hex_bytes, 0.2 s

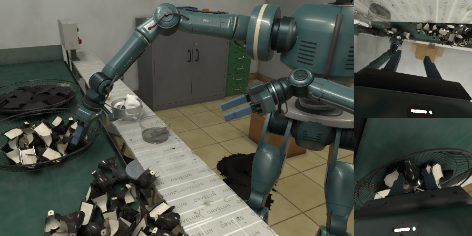R -329 495 888, -43 90 -10, -12 -17 -98, 47. L 143 334 758, -91 41 2, -2 0 -100, 60. Camera 1278, 0 42 91, 100 -1 0

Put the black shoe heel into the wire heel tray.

7FF8057BA80080080091D800800800800800800754
